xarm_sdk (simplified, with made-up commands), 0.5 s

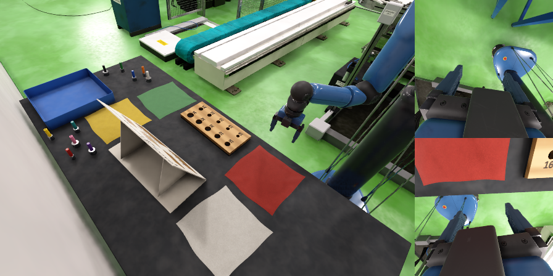R 334 -412 93, 0 0 -100, 0 -100 0, 94. L 250 441 122, 0 0 -100, 0 -100 0, 94. Base. Camera 1062 -288 786, -53 -39 -75, -62 78 3
right.set_servo_cartesian([333.8, -412.3, 92.9, 179.8, 0.0, 0.0])
right.set_gripper_position(850)
left.set_servo_cartesian([249.8, 440.9, 121.7, 179.9, -0.1, 0.0])
left.set_gripper_position(850)
base.move(0.0, 0.0, 0.0)

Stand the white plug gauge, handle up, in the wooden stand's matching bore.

right.set_servo_cartesian([333.9, -413.0, 92.4, 179.9, 0.0, 0.0])
left.set_servo_cartesian([250.1, 440.1, 121.9, 180.0, -0.1, 0.0])
base.move(6.2, -107.7, 0.9)
